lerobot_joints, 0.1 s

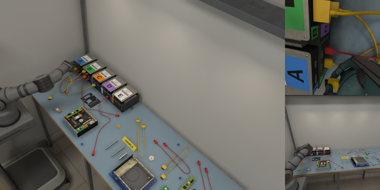R joints 36 69 65 89 137 -22 -23, 625 194 83, 63 77 -9, -13 -2 -99, 0, tips 15 29 91, 16 46 93, 6 37 57. Torso joints 565. Base. Camera -26 -1078 1203, 54 45 -72, 71 -70 10
{"j1.pos": 36.0, "j2.pos": 69.3, "j3.pos": 65.2, "j4.pos": 89.1, "j5.pos": 136.6, "j6.pos": -21.7, "j7.pos": -22.8, "grip.pos": 0, "thumb_x.pos": 15.1, "thumb_y.pos": 29.3, "thumb_z.pos": 91.5, "index_x.pos": 16.2, "index_y.pos": 45.7, "index_z.pos": 93.1, "middle_x.pos": 5.6, "middle_y.pos": 37.3, "middle_z.pos": 56.9, "t1.pos": 564.7, "forward.pos": 0.0, "left.pos": 0.0, "turn_left.pos": 0.0}

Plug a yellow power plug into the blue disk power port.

{"j1.pos": 35.0, "j2.pos": 66.7, "j3.pos": 65.3, "j4.pos": 89.1, "j5.pos": 137.0, "j6.pos": -28.5, "j7.pos": -22.7, "grip.pos": 1, "thumb_x.pos": 15.1, "thumb_y.pos": 37.7, "thumb_z.pos": 87.5, "index_x.pos": 17.2, "index_y.pos": 37.7, "index_z.pos": 88.1, "middle_x.pos": 5.6, "middle_y.pos": 37.3, "middle_z.pos": 54.9, "t1.pos": 564.8, "forward.pos": 0.1, "left.pos": 0.0, "turn_left.pos": 0.0}
